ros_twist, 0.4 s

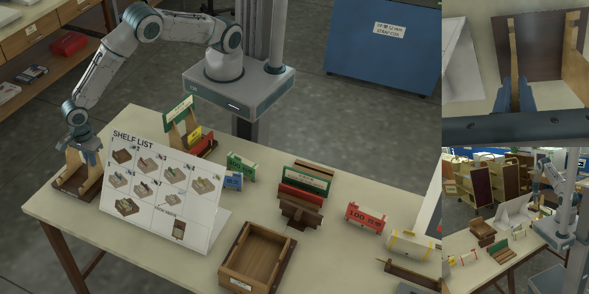R 648 -138 871, 0 0 -100, 19 -98 0, 9. Base. Camera 1182 871 1930, -57 -45 -69, -61 79 -2

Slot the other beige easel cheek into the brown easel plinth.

twist: {linear: {x: 0.000, y: 0.000, z: 0.001}, angular: {x: 0.00, y: 0.00, z: 0.00}}
gripper: {position: 0.028}
cmd_vel: {linear: {x: 0.000, y: 0.000}, angular: {z: 0.000}}
